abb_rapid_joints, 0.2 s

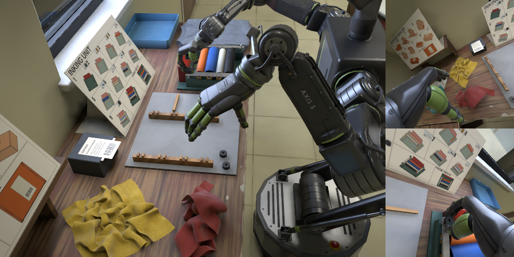R joints 106 29 -104 94 65 -82 91, 574 -136 92, 1 0 -100, 92 -40 1, 15, tips 13 32 124, 24 60 124, 6 64 125, -9 40 62, -21 39 56. L joints 125 76 -75 98 83 -107 31, 401 448 329, 1 0 -100, -97 -25 -1, 96, tips 15 12 123, 21 -106 124, 4 -106 125, -13 -107 122, -28 -104 102. Torso joints 290. Base. Camera 348 999 829, 14 -72 -67, -99 -15 -5
T_ROB_R: MoveAbsJ [105.6,29.5,-104.3,94.3,65.4,-81.5,91.2], vmax, fine, tool0;
T_ROB_R: g_MoveTo 15.5;
T_ROB_R: Set_thumb [12.6,31.9,123.8];
T_ROB_R: Set_index [24.1,60.2,124.4];
T_ROB_R: Set_middle [5.8,64.4,125.3];
T_ROB_R: Set_ring [-9.5,40.0,62.3];
T_ROB_R: Set_little [-20.6,39.0,56.2];
T_ROB_L: MoveAbsJ [125.5,75.8,-75.4,97.8,83.0,-106.7,31.4], vmax, fine, tool0;
T_ROB_L: g_MoveTo 96.0;
T_ROB_L: Set_thumb [15.0,12.0,123.1];
T_ROB_L: Set_index [21.1,-105.6,124.2];
T_ROB_L: Set_middle [4.0,-106.2,125.3];
T_ROB_L: Set_ring [-12.5,-106.9,121.5];
T_ROB_L: Set_little [-28.1,-104.4,102.2];
Set_torso [289.8];
Set_base [0.0,0.0,0.0];

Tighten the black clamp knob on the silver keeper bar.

T_ROB_R: MoveAbsJ [106.1,25.9,-105.4,91.1,67.3,-87.2,100.0], vmax, fine, tool0;
T_ROB_R: g_MoveTo 0.0;
T_ROB_R: Set_thumb [20.6,69.8,104.8];
T_ROB_R: Set_index [21.2,43.2,117.4];
T_ROB_R: Set_middle [4.8,43.4,115.3];
T_ROB_R: Set_ring [-9.4,40.0,59.3];
T_ROB_R: Set_little [-19.8,38.9,54.2];
T_ROB_L: MoveAbsJ [125.5,75.7,-75.3,97.8,83.0,-106.8,31.5], vmax, fine, tool0;
Set_base [0.0,-0.1,0.0];
